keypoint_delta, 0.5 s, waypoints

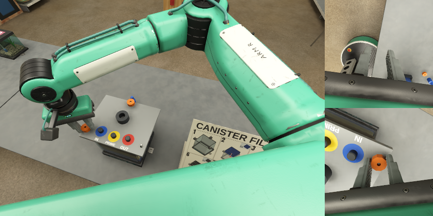R -245 438 222, 0 100 0, -96 0 -29, 27. L -557 319 172, 0 100 -1, 30 1 95, 28. Base. Camera 635, 0 83 56, 100 0 0

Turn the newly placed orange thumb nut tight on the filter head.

R500500500482500457521500540 L500500500 B500500500
